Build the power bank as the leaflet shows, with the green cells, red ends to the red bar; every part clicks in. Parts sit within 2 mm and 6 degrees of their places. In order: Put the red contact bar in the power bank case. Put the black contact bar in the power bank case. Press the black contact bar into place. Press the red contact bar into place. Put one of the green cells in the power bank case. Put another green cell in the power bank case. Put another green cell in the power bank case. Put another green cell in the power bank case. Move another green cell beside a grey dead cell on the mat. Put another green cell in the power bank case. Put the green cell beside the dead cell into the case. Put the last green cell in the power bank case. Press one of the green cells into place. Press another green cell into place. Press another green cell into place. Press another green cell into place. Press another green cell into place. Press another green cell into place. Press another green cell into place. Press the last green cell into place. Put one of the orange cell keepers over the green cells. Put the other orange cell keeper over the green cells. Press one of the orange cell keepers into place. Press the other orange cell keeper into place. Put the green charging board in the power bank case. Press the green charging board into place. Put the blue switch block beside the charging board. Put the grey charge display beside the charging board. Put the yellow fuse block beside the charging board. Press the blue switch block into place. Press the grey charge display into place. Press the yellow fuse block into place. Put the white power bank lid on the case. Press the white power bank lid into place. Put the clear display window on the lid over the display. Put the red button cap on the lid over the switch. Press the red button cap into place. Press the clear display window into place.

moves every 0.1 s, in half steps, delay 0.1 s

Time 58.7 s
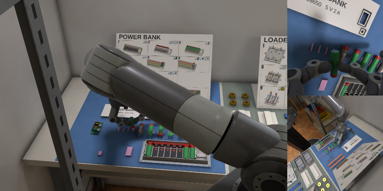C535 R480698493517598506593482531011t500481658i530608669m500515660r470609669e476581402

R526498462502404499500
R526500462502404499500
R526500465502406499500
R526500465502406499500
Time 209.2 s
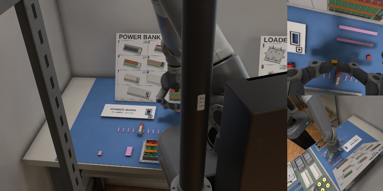C535 R526695513501600499600499490007t500483658i530611667m500513660r470610668e509545460

R521500506502512499500
hold
hold
hold
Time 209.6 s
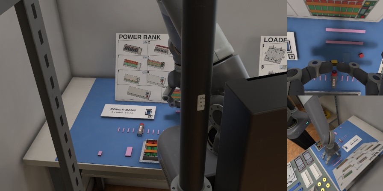C535 R528695514501600500599498485007t500483658i530611667m500513660r470610668e509545460

B499500500
B492500500
B479500500
B465500500
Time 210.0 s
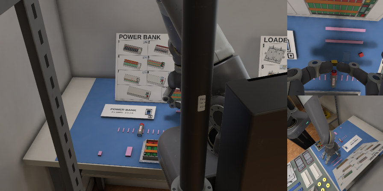C535 R529696510502600499599498485007t500483658i530611667m500513660r470610668e510545456

B454500500
B447500500
B443500501
B443500501
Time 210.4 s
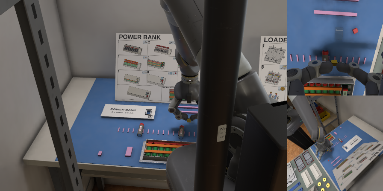C535 R535695488502600499599498485007t500483658i530611667m500513660r470610668e516545434

B448500500
B457500500
B468500500
B482500500
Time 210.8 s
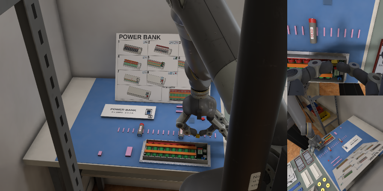C535 R539695468502600500599498485007t500483658i530611667m500513660r470610668e520545415

hold
hold
hold
hold
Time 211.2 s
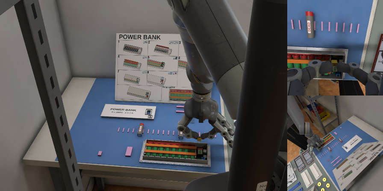C535 R539695468502600500599498485007t500483658i530611667m500513660r470610668e520545414

hold
R500500500
hold
hold
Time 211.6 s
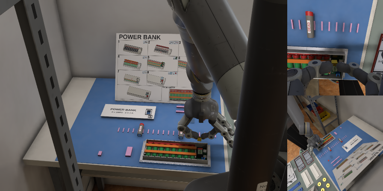C535 R539695467502600500599498485007t500483658i530611667m500513660r470610668e520545414

R502516499498500501500
R503532497
R505536496498502501500
R502530496498502501500
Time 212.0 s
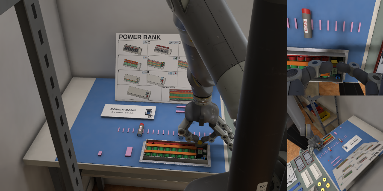C535 R540701467501600498599499485007t500483658i530611667m500513660r470610668e521548418

R502518499
R500508500
hold
R502500499
